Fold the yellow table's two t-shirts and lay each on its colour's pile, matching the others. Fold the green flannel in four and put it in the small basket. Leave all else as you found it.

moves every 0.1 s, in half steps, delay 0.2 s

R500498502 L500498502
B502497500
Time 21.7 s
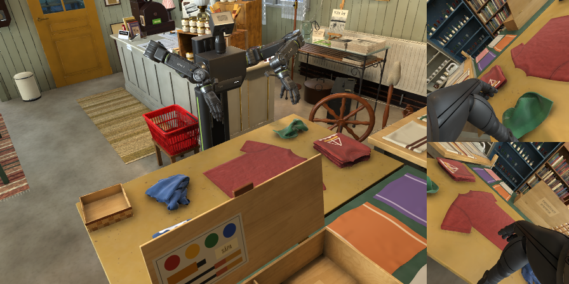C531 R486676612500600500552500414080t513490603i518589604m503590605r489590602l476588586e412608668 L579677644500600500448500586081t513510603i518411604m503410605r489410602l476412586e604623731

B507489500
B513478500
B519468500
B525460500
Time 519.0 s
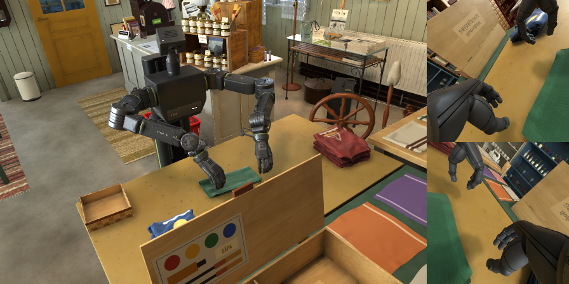C531 R484700508502600497583496444026t513520604i518559605m504559605r490559603l477561591e394635541 L530701529502600496500504600027t513481604i518441605m503441605r489441602l477439592e546653627

R495486532500468502500 L497490522500534502500
R497486534502468502500 L497490522502532502500e506500510
R497488538502468502500 L497490524502532500500
R497490540502470502500 L497490524502532500500
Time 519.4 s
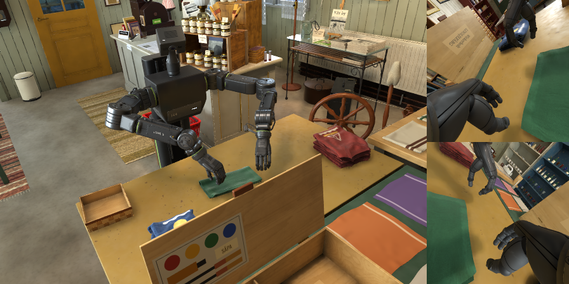C531 R483698513502600497592497462026t513520604i518559605m504559605r490559603l477561591e391635541 L530699532501600497522503598027t513481604i518441605m503441605r489441602l477439592e548654630

R497490542502470502500 L497492526502532500500
R497492544502472500500 L497494528502530500500
R497492544502472500500 L497494530502528500500
R494492546500472500500e494500500 L497496530502528500500
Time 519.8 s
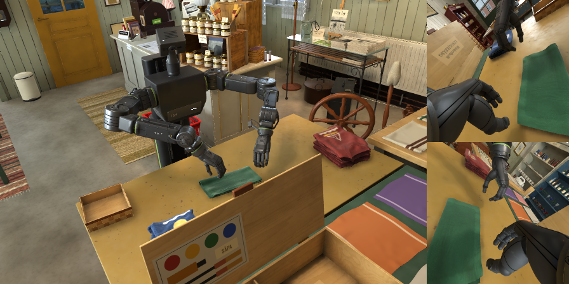C531 R483696519501600498597498478026t513520604i518559605m504559605r490559603l477561591e389637541 L529698536500600498538502592027t513481604i518441605m503441605r489441602l477439592e549654632

R494494546500474502500e498500500 L495496530502528500500
R496494546500476502500 L497496528500526500500
R496496546502476502500 L497496528502524500500
R497496544502478500500 L497496528502524500500
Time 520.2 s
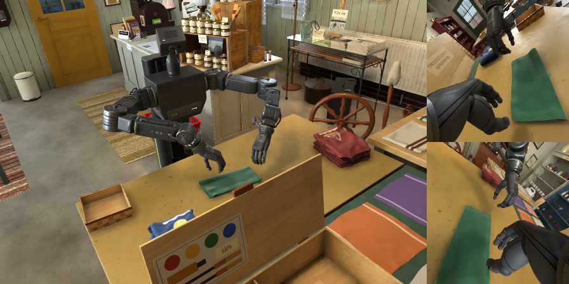C531 R483695527501600499600499497026t513520604i518559605m504559605r490559603l477561591e387637541 L529697542500600498556501583027t513481604i518441605m503441605r489441602l477439592e550655634

R495496544502478500500 L495498528502524500500
R497496544500480500500 L495498530500522500500
R497498544500480502500 L497498528500520500500
R497498544502480502500 L497496528502520500500
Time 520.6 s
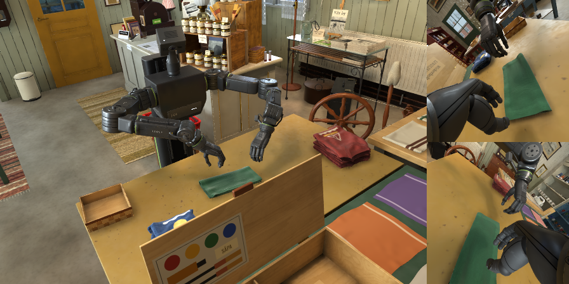C531 R482695535501600499599499511026t513520604i518559605m504559605r490559603l477561591e386638540 L528697546500600499567501574027t513481604i518441605m503441605r489441602l477439592e551656636

R497498544502480502500 L497498528502520500500
R497498540502482500500 L497498526502520500500
R497500530500488500500 L497500518
R497500516500494500500 L498498510
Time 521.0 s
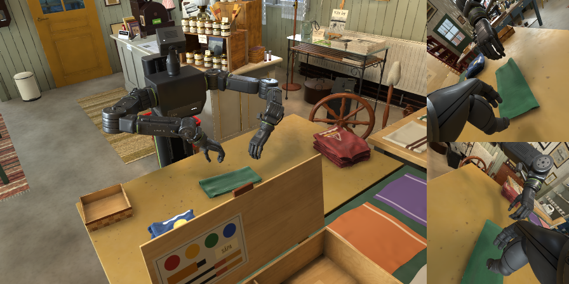C531 R482694542500600500597500523026t513520604i518559605m504559605r490559603l477561591e386639540 L528697551500600500576500565027t513481604i518441605m503441605r489441602l477439592e552657638

hold
hold
hold
B504500500
B514500499
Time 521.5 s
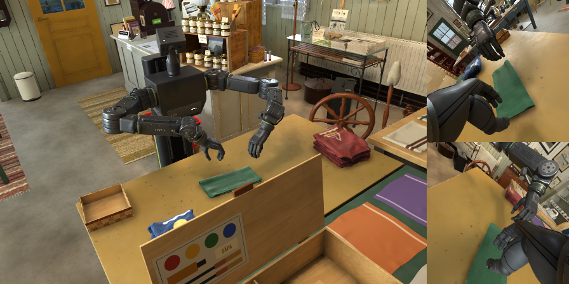C531 R482694545500600500596500527026t513520604i518559605m504559605r490559603l477561591e386639540 L528697553500600500579500562027t513481604i518441605m503441605r489441602l477439592e553658639

B525500497
B530500497
L502504496 B527500498
B516500499
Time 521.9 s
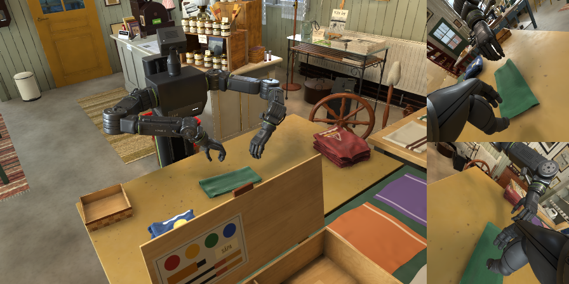C531 R484694541500600499596500526026t513520604i518559605m504559605r490559603l477561591e389639536 L530696548500600500579500561027t513481604i518441605m503441605r489441602l477439592e555658633

hold
hold
hold
hold
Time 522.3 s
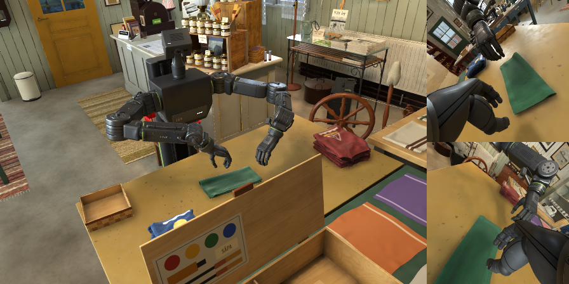C531 R488695532500600500597500526026t513520604i518559605m504559605r490559603l477561591e392639529 L535698539500600501579500561027t513481604i518441605m503441605r489441602l477439592e560657627

hold
hold
hold
R498498506t500499500i500501500m500502500r500501500l500501500 Lt500501500i500499500m500498500r500498500l500498500
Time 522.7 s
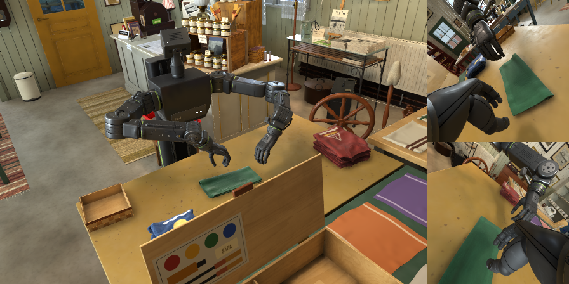C531 R488695533500600500597500526026t513520604i518559605m504559605r490559603l477561591e392639529 L534697541500600500579500561027t513481604i518441605m503441605r489441602l477439592e559658626

R506500514500498500500t500493500i500507500m500507500r500507500l500506500 L498500502t500507500i500493500m500492500r500492500l500493500
R515502525500496500500t500489500i500511500m500511500r500511500l501509500 L496502500500502500500t500510500i500489500m500489500r500489500l500490500
R521502533500494500500 L496504500
R523502537500492500500l500503500 L496504502500502500500i500496500
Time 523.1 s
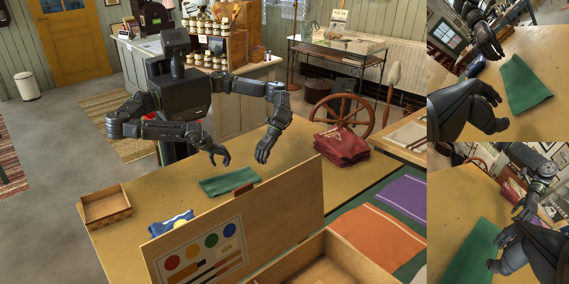C531 R487694534500600500597500526028t513519604i518560605m504560605r490560603l477562591e393639529 L534697541500600500579500561029t513482604i518440605m503440605r489439602l477437592e559658627

R525504541500492500500l499503500 L494506502500502500500
R527506541500492500500 L494506502500504500500
R533510541500490498500 L494508500
R537510541500490498500e546502502 L494510500500504500500
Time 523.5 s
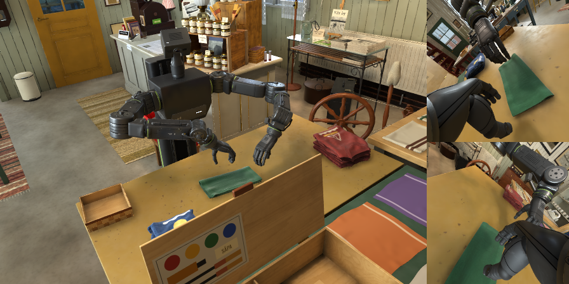C531 R491695539500600500595500530048t513509604i518570605m503570605r490570603l477570592e397639529 L534698541500600500580500560048t512491604i518430605m503430605r489430602l476429592e559658626

R541512539500490498500e554500504 L492510500498504500500
R543514537500490500500e552506504 L492512502498504500500
R545516534500492500500e558510506 L492514502500504500500
R545518532500494500500 L492516502500504500500
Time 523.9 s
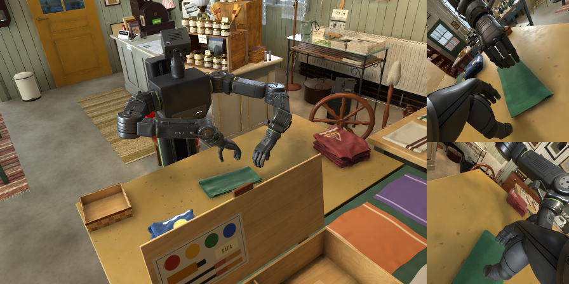C531 R499697547500600500593500536048t513509604i518570605m503570605r490570603l476572592e405639529 L533700540500600500581500558048t512491604i518430605m503430605r489430602l476429592e559659625

R545520530500494500500 L492518500500504500500
R543522529500494498500 L492518500500504500500
R541524527500494498500 L494518502500504500500
R537524525 L494516502500504500500
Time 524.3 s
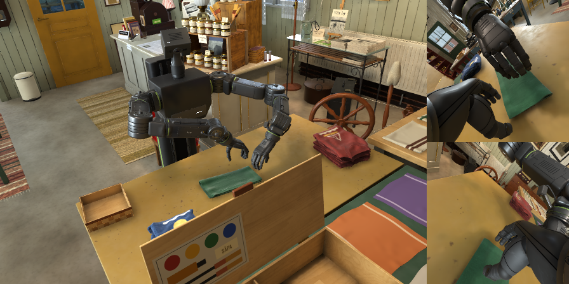C531 R507701553499600500591500540048t513509604i518570605m503570605r490570603l476572592e415641530 L531703540500600500583500556048t512491604i518430605m503430605r489430602l476429592e558661625

R535524521498496500500 L494516502
R531524519498496500500 L494516500500504500500
R529522517 L494516500
R526520515500496498500 L494514500
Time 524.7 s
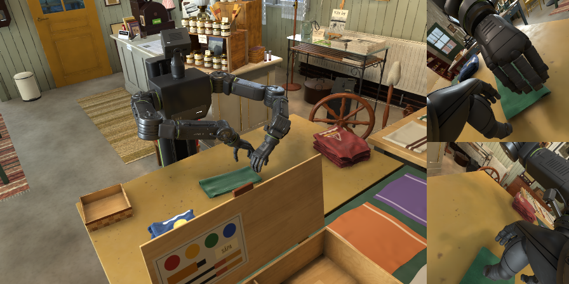C531 R514705556500600500590500543048t513509604i518570605m503570605r490570603l476572592e423644532 L531706540500600500584500554048t512491604i518430605m503430605r489430602l476429592e558663624

R518512513 L494510502
R508506506 L496504502
hold
hold
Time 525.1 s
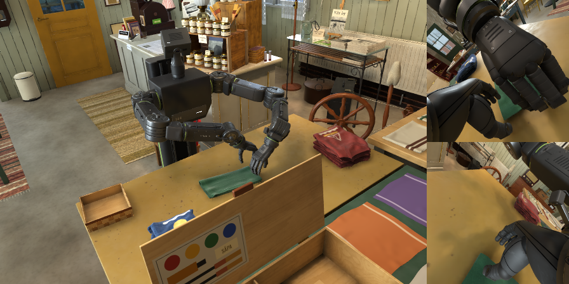C531 R519709559500600500589500545048t513509604i518570605m503570605r490570603l476572592e429648534 L530709540500600500585500553048t512491604i518430605m503430605r489430602l476429592e557664624

hold
hold
hold
L496498500
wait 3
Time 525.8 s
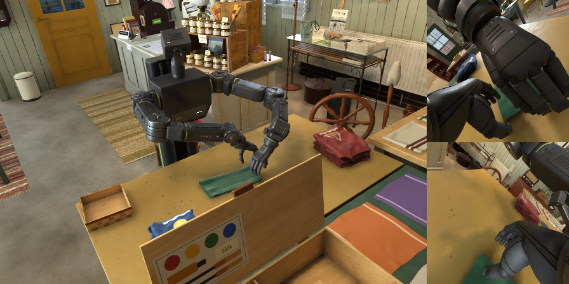C531 R520709560500600500589500546048t513509604i518570605m503570605r490570603l476572592e429648534 L530709540500600500585500553048t512491604i518430605m503430605r489430602l476429592e557664624

R498504500 L498504500
R498508500 L498510500
R498514498 L498514500
R498516498e506504502 L498516500
R498518498e508510502 L498518500
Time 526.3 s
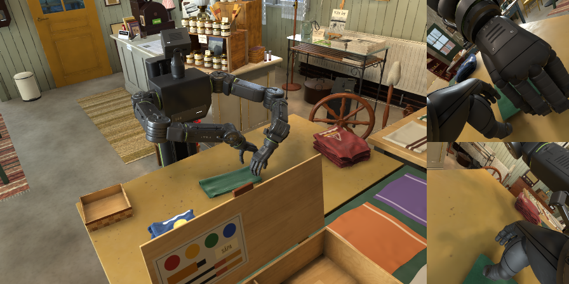C531 R520710559500600500589500546048t513509604i518570605m503570605r490570603l476572592e429648534 L530710540500600500585500553048t512491604i518430605m503430605r489430602l476429592e557665624

R498520500e508512502 L498520500
R498522500 L498522500
R498522500498500502500 L498522500498500500500
R498520500 L498520502498500502500
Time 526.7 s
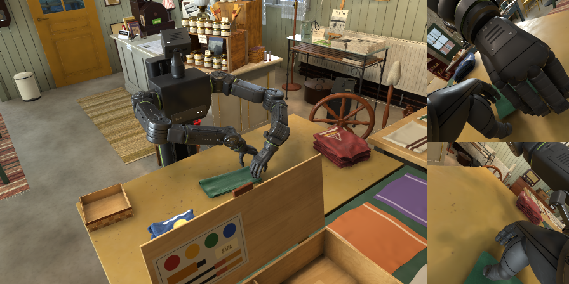C531 R520714559500600500589500546048t513509604i518570605m503570605r490570603l476572592e430650534 L530714539500600500585500553048t512491604i518430605m503430605r489430602l476429592e556666623

R498518502498500504500 L498518502
R498516502 L500516502498500502500
R498514502498500502500 L498514502498500502500
L498510502
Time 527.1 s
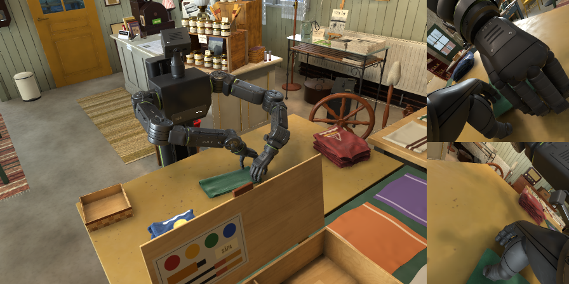C531 R520718559499600499589502546048t513509604i518570605m503570605r490570603l476572592e431652535 L530717539499600499585502553048t512491604i518430605m503430605r489430602l476429592e556668623

hold
R498504500
hold
Rt501501501
Rt501504500i500497500m500497500r500497500l500496500 Lt500496501i500503501m500502501r500503500l500503500
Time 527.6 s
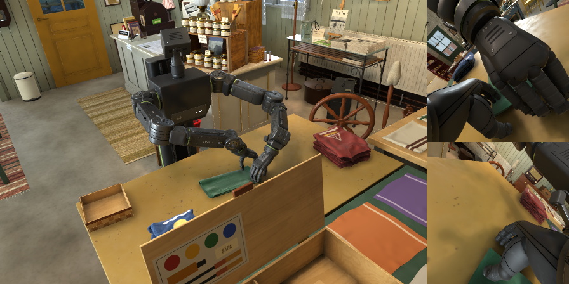C531 R520719559498600498589503546049t512508604i518570605m503570605r490570603l476572592e432652535 L530719539497600498585504553048t512491604i518431605m503430605r489430602l476429592e556669624

R496504500t501506500i500495500m500495500r500495500l500494500 L498506500t500494501i500505501m500505501r500505500l500505500
R494504498i500495500r500495500l500494500 L496506498i500505500r500505500l500505500
R492504498i500495500m500495500r500495500l500494500 L494506498t500496500i500505500m500505500r500505500l500505500
R492504498t501505500i500495500m500495500r500494500l500494500 L494508498t500496500i500505500m500505500r500505500l500505500
R492504498t501504500i500496500m500495500r500494500l500494500 L494508498t500496500i500505500m500505500r500505500l500505500
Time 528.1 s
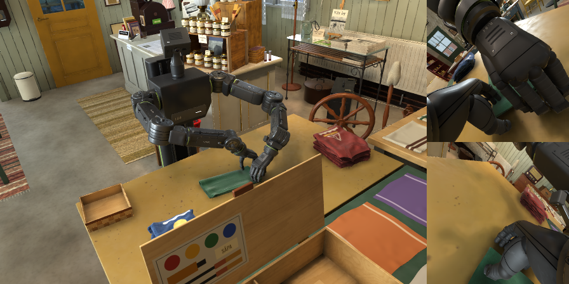C531 R520719559497600498589503546043t512510604i518566605m504566605r490566603l476566592e432652535 L529719539497600497585504553040t513486605i517434606m503433605r489434602l476433592e556670624

R492504498t501504500i500496500m500495500r500494500l500494500 L494508498t500495500i500506500m500505500r500505500l500505500
R492504496t501504500i500496500m500495500r500494500l501495500 L494508498t500495500i500506500m500505501r500505500l501505500
R492504496t501504500i500496500m500495500r500494500l501495500 L494508498t500495500i500506500m500505501r500505500l501505500
R492504498t501504501i500496500m500495500r500494500l500495500 L494508498t500495500i500506500m500505500r500506500l500505500
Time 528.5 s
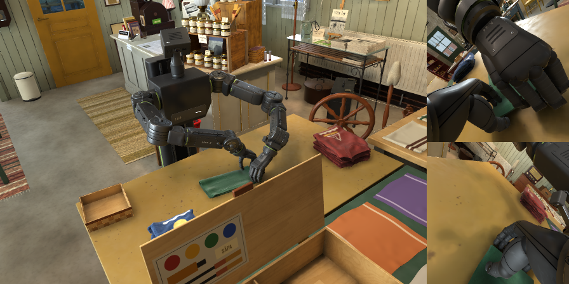C531 R518719558498600498589503546031t512516604i518560605m504559605r490558603l476558592e430652534 L528719538497600497585504553029t513481605i517439606m503439605r489441602l476440592e555670623

R492504498i500496500m500495500r500494499l500495500 L494508498t500495500i500506500m500506500r500506500l500505500
R492504498t501503501i500496500m500495500r500494499l500495500 L496508498t500494500i500506500m500505500r500506500l500505500
R492504496t501504500i500496500m500495500r500494500l500495500 L496508498t500494499i500507499m500505500r500506500l500505500
R490506496t501505500i500495500m500495500l500495500 L496508498t500494499i500507499m500505500r500506500l500505500
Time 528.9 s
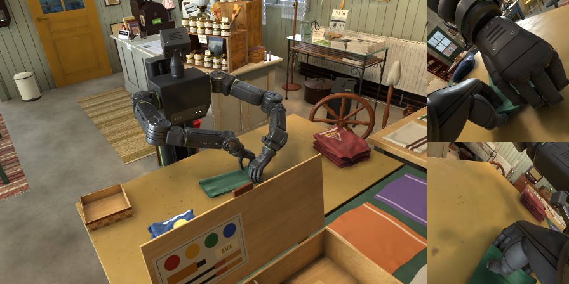C531 R517719557498600498589503546021t512520604i518555605m504553605r490551602l477552592e429652534 L526718537497600497585504553018t513475605i517445606m503445605r489448602l477447592e555670622

Rt501505500i500495500m500495500r500495500l500495500 L494508498t500495499i500507499m500505500r500506500l500505500
R492504498i500495500m500494499r500494500l500495500 L494508498t500496500m500505500r500506500l500505500
R492504498t501504500i500495500m500494499r500494500l500495500 L494508500t500496500i500505500m500504500r500506500l500505500
R492506496t501504501i500494500m500494500r500495500l501495500 L494508500t500496500i500505500m500504500r500506499l500506500
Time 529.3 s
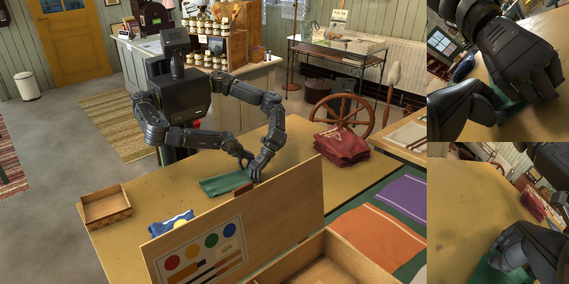C531 R516719557498600498589503546010t512526604i518550606m504548606r490544602l476545592e428652533 L525718537497600498585504553006t513469604i518451605m503450605r489455603l477453592e554670621

R492506496t501504501i500494500m500495500 L494508498t500494500i500505500m500504501e496496492
R492506498t501505500i500493498m500494499 Lt500493500i500501500m500504501
R494506498t501507500i500493498m500494499 Lt500497499m500505500
Rt501505499i500496498m500497498 Lt500494498i500502500m500501500
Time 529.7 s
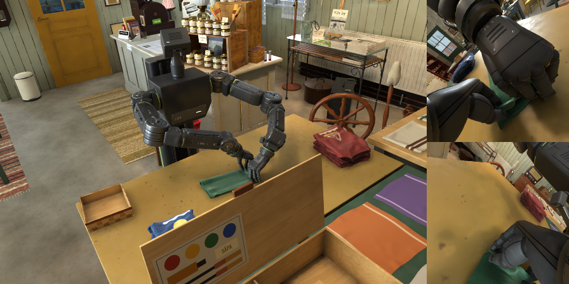C531 R515719556498600498589503546002t512530605i518545606m503544607r490539603l477540592e427652533 L525718536498600498585503553002t513469606i517455606m503455605r489462602l476459592e554669620

Rt503520492i498488495m501492495 Lt502477491i499510496m501505497
Rt505535482i497480490m501487493 Lt504462481i499518492m501508495
Rt508544472i497475485m502483491 Lt507454471i498523487m501511494
hold
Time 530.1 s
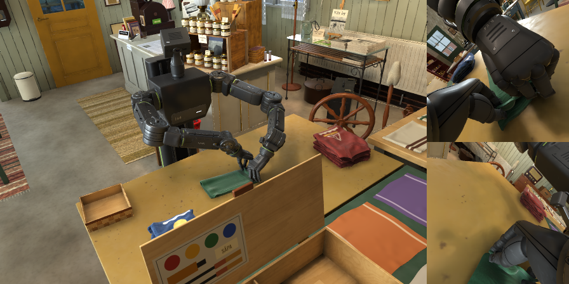C531 R515719556498600498589503546000t511530605i516542605m504544607r490539603l477540592e426652533 L524718536498600498585503553000t512468606i517456606m503456605r489462602l476460592e554669620

Rr500499499
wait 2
R496500498 L498502502
R496492498 L496496502
R494486498502500498500 L494488500502500498500
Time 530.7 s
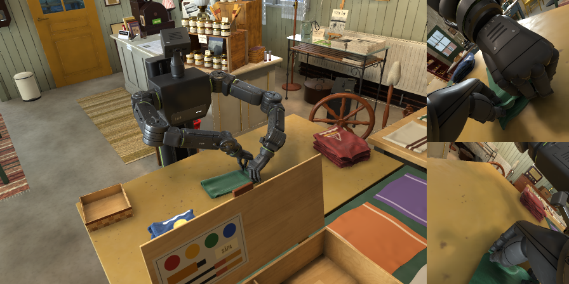C531 R515719556498600498589503546000t511531605i518543606m502544607r489539602l477540592e426652533 L525718536498600498585503553000t513465605i518456606m502457605r489462602l476460592e554669620

R494478500 L494480500
R492472500502500496500e488486496 L492474500502500496500e498492494
R492470500502500496500 L492470500502500496500e498482490
R490472498502500496500 L490470498502500496500
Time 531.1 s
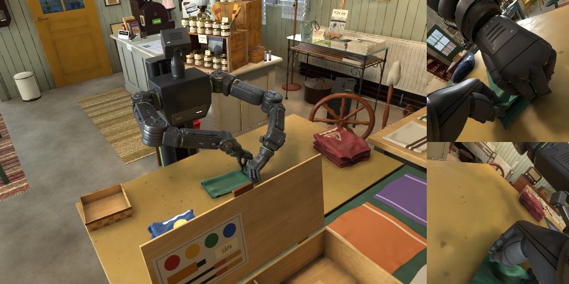C531 R514717556498600499589502546000t511531605i518542606m502544607r490539602l477540592e425651532 L524717536498600499585502553000t513464605i518455606m502457605r489462602l476460592e554668620

R490470498 L488470498
R488472496502500498500 L486470496502500498500
R486472496502500498500 L486472498
R486476496 L488474496502500498500
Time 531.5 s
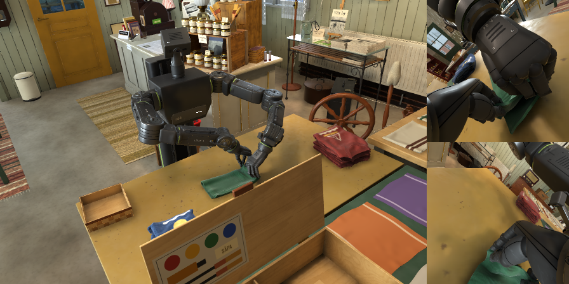C531 R513712555501600500589499546000t511531605i518542605m502544608r490539602l477540592e422648532 L523712535500600500585500553000t513464605i518455606m502457605r489462602l476460592e554664619

R486476496500500498500 L488476496
R486480496 L486480496500500498500
R488482498502500498500 L486482496500500498500
hold
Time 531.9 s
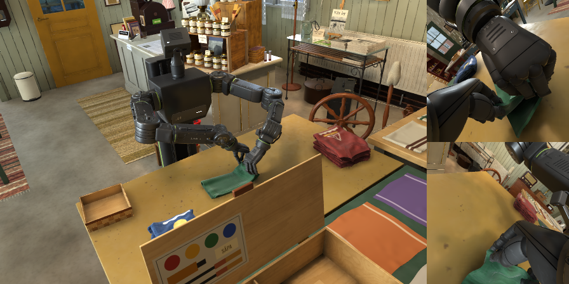C531 R511708554502600501589498546000t511531605i518542606m502544608r490539602l477540592e419647531 L521708535501600501585498553000t513464605i518455606m502457605r489462602l476460592e553662617

R496494500 L496494500
hold
hold
hold
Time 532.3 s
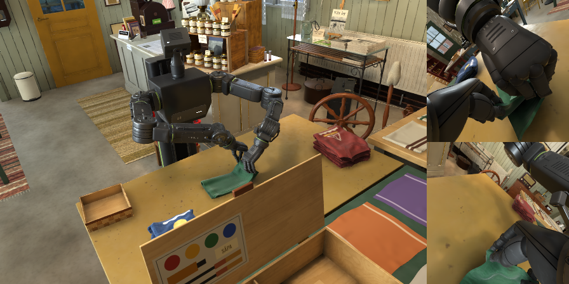C531 R510705554503600502589497546000t511531605i518542606m502544608r490539602l477540592e417646530 L519705534502600501585497553000t513464605i518455606m502457605r489462602l476460592e553661616

hold
L502504504498500502500
L506508508496500506500
L508512510494500508500
L510514512494500510500
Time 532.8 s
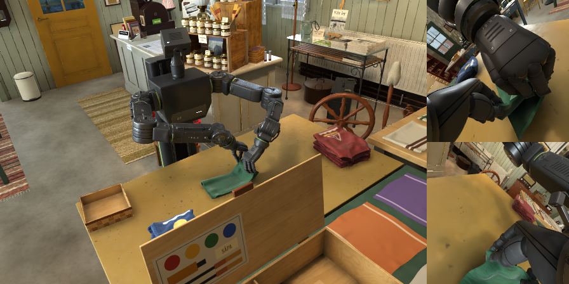C531 R510705554503600502589497546000t511531605i518542606m502544608r490539602l477540592e417646530 L520705534501600501585498553000t513464605i518455606m502457605r489462602l476460592e553661616

L510516512494500512500
L512516512494500512500
L510516512494500510500
L510514510494500508500
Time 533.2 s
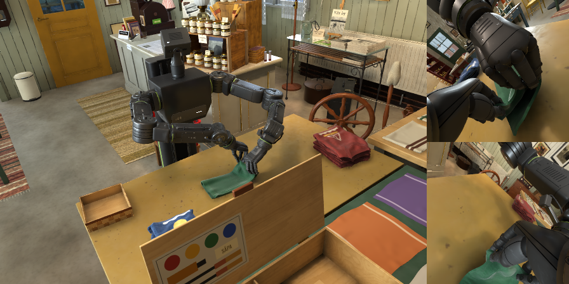C531 R510705554502600502589497546000t511531605i518542606m502544608r490539602l477540592e417646530 L522708536495600497585506553000t513464605i518455606m502457605r489462602l476460592e555665620

L504508506496500506500
hold
hold
hold
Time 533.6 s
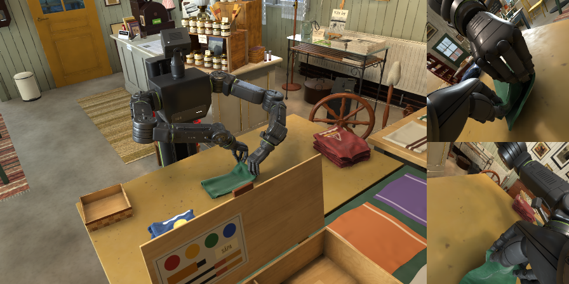C531 R510705554502600502589497546000t511531605i518542606m502544608r490539602l477540592e417646530 L523710537490599494584512552000t513464605i518455606m502457605r489462602l476460592e556668623

L500500504t506463476i497522488m502508495r500498501l500499500
L504500504498500502500t502484491i499505496m501496499r499487502l497491502
L506500506t500514500i499486500m500482501r499476502l498477502
L506498506498500502500t500528500i499478499m500479501r500472500l500474500
L504498506498502502500t500532500i499477499m501482501r501482499
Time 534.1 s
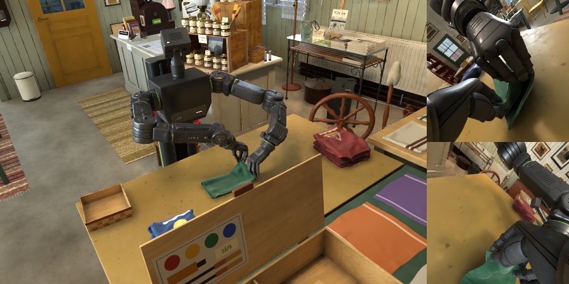C531 R510705554502600502589497546000t511531605i518542606m502544608r490539602l477540592e417646530 L524710537489599493584513552000t513462604i519452606m503453604r488454603l474454593e556668624

L504498504t500519500i500487499m501488500r501490498
L504498504498500502500t500506500i500496500m500495500r501496499l502494499
L504498506
L504498506498500504500
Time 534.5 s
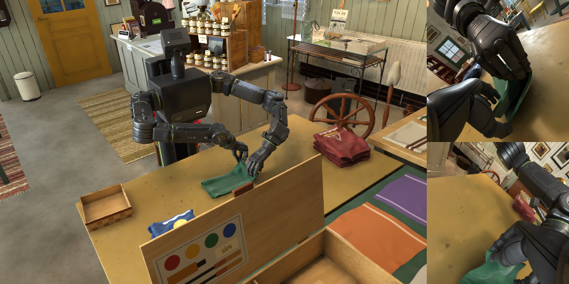C531 R510705554502600502589497546000t511531605i518542606m502544608r490539602l477540592e417646530 L525710538488599492584514552049t513492604i518430605m504431605r489431602l475431593e556669625

L506498506
L506500506
L506500506500500502500
L504500506498500502500
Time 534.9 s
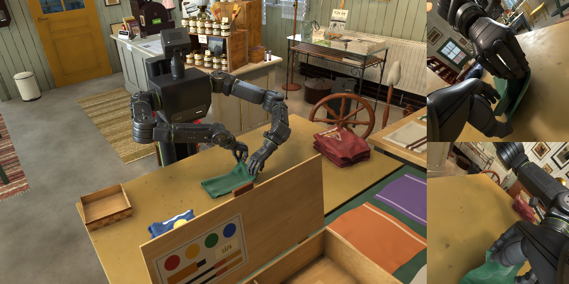C531 R510705554502600502589497546000t511531605i518542606m502544608r490539602l477540592e417646530 L526710539486599491584516552049t513491605i518430605m503430605r490430602l477428592e557669626

L504498504498500502500
L504498504498500502500
L506498504498500502500
L504498506498500502500
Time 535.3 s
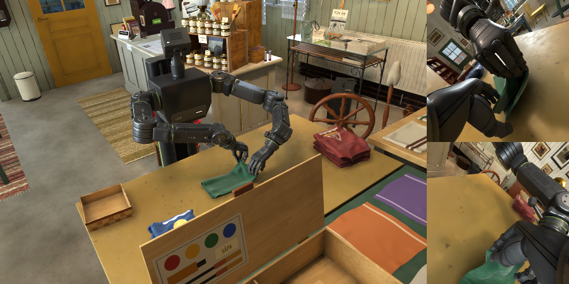C531 R510705554502600502589497546000t511531605i518542606m502544608r490539602l477540592e417646530 L527710539485598490584518551049t513491605i518430605m503430605r490430602l477428592e557670627

L504498506498500502500
hold
L500498502500500502500
hold
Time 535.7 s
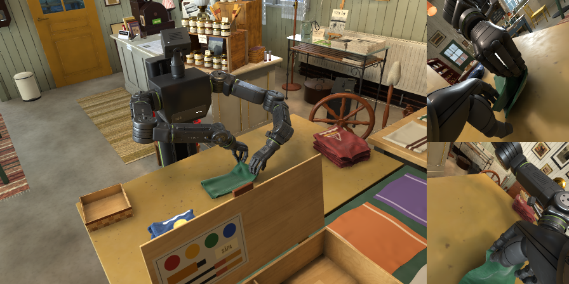C531 R510705554502600502589497546000t511531605i518542606m502544608r490539602l477540592e417646530 L528710540484598489584520551049t513491605i518430605m503430605r490430602l477428592e558670628

hold
L498500502
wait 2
L498502502
L500506502498500502500
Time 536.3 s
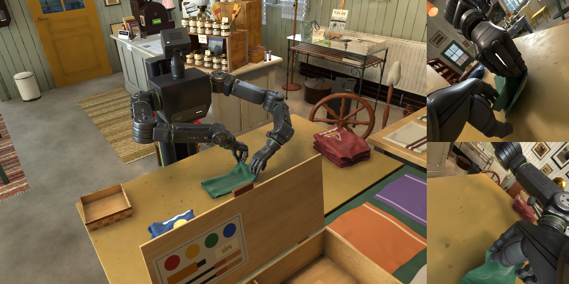C531 R510705554502600502589497546000t511531605i518542606m502544608r490539602l477540592e417646530 L528710540483598489583520551049t513491605i518430605m503430605r490430602l477428592e558671628

L500508502496500504500
L500510502496500506500e500504502
L500512502496500506500e498508498
L500514502496500506500
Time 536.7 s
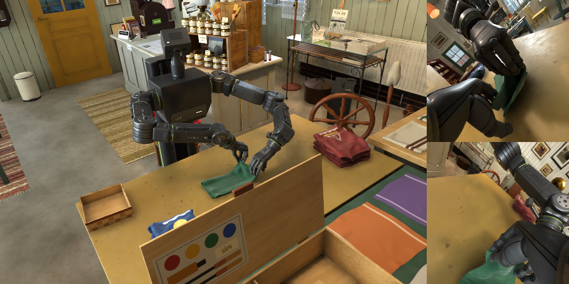C531 R510705554502600502589497546000t511531605i518542605m502544608r490539602l477540592e417646530 L528712540482598488583522551049t513491605i518430605m503430605r490430602l477428592e558672629

L500514502496500506500
L498514502496500506500
L498510502496500506500
L498508502
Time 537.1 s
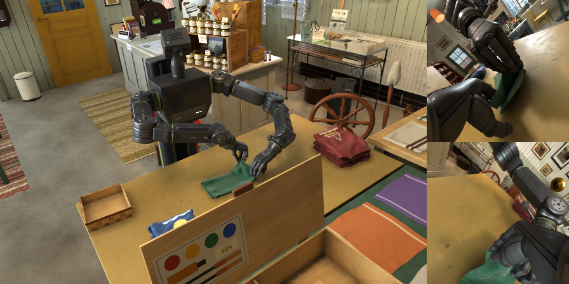C531 R510705554502600502589497546000t511531605i518542605m502544608r490539602l477540592e417646530 L528714540477596486582527550049t513491605i518430605m503430605r490430602l477428592e557673629

L498506502
L498502502500500502500
hold
hold
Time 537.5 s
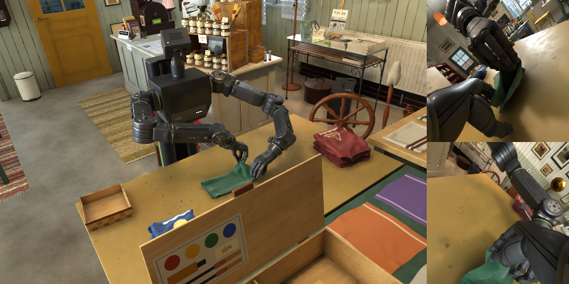C531 R510705554502600502589497546000t511531605i518542605m502544608r490539602l477540592e417646530 L528716540475596484582529550049t513491605i518430605m503430605r490430602l477428592e557675630

hold
L496498500t500494500i500505500m500505500r500505500l500504500
L494498498
L494498498t500495500i500505500m500505500r500505500
L492498498t500496500i500505500m500505500r500505500l500503500
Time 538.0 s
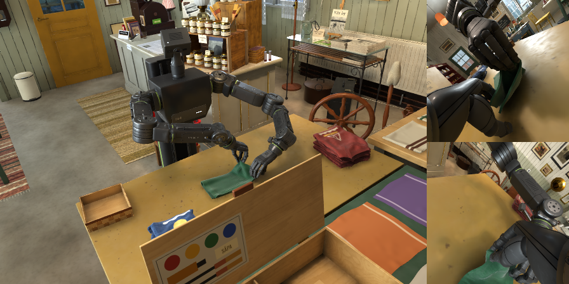C531 R510705554502600502589497546000t511531605i518542605m502544608r490539602l477540592e417646530 L528716540474595484581530550046t513490605i518431605m503432605r490431602l477429592e557675630

L492498498t500496500i500505500m500505500r500505500l500503500
L492498498t500496500i500506500m500505500r500505500l500503500
L492500498t500495500i500506500m500506500r500505500l500503500
L492500498t499495500i500506500m500506500r500505500l500503500
